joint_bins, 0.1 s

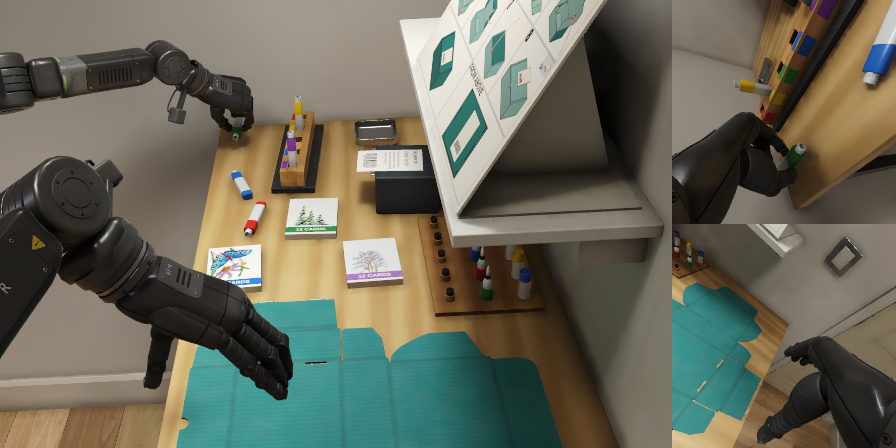R joints 90 60 -78 133 61 -87 72, 407 -200 262, 0 0 -100, 100 0 0, 96, tips 15 -12 123, 21 106 124, 4 106 125, -13 107 122, -28 104 102. L joints -16 62 24 65 64 -36 -44, 337 778 39, 0 50 -87, -100 1 0, 7, tips 15 -31 124, 16 -61 126, 6 -44 66, -10 -42 59, -21 -41 53. Torso joints 312. Base. Camera 527 -805 807, 0 84 -54, 100 -3 -5

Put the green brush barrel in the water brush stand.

128 128 128 128 128 128 128 255 128 128 128 128 128 128 128 128 128 128 128 128 128 128 128 128 128 128 128 128 128 128 0 128 128 128 128 128 128 128 128 128 128 128 128 128 128 128 128 128 128 128
